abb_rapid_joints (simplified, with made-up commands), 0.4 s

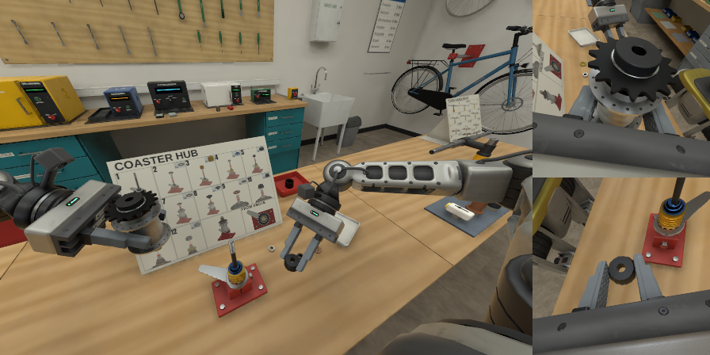R joints 73 79 -89 120 -50 67 -86, 287 -191 116, -28 71 -65, 93 36 0, 31. L joints 74 46 -73 97 -37 70 -73, 390 43 235, -37 -85 -37, -92 40 0, 48. Torso joints 433. Base. Camera 119 -40 475, 74 -38 -56, -45 -89 0
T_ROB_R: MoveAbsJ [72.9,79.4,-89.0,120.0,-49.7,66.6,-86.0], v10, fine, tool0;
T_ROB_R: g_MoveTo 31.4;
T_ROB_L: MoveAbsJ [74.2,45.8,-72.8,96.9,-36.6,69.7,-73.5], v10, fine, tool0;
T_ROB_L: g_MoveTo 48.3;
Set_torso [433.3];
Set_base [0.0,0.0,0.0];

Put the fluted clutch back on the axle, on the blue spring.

T_ROB_R: MoveAbsJ [82.5,71.2,-81.6,121.0,-45.8,70.2,-68.9], v300, fine, tool0;
T_ROB_R: g_MoveTo 17.3;
T_ROB_L: MoveAbsJ [74.2,45.9,-72.8,97.0,-36.5,69.7,-73.6], v10, fine, tool0;
T_ROB_L: g_MoveTo 38.2;
Set_torso [434.2];
Set_base [-0.2,0.0,0.0];
